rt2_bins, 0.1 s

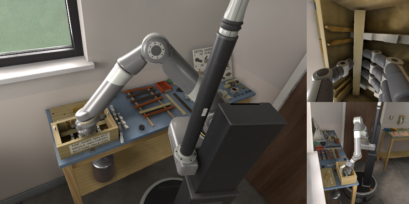R 257 610 46, 52 22 -82, -76 -31 -57, 19, tips 0 -22 176, 30 19 178, 0 20 178, -30 20 178. Base. Camera -500 416 866, 75 -17 -63, -13 -99 11

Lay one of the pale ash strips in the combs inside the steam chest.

0 127 128 129 128 128 128 215 128 127 128 128 130 128 128 130 128 128 129 128 128 128 128
